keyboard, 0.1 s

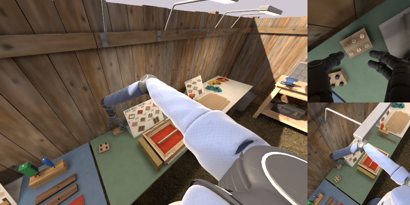R -375 853 674, 0 100 -1, 100 0 8, 67, tips 0 -53 177, 15 36 165, -15 37 165. Base. Camera 927, 0 60 80, 100 0 0

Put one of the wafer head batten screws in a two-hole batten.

> d4 f1 w6 x19 thumb 0 5 -8 index 0 -3 0 middle 0 -4 0
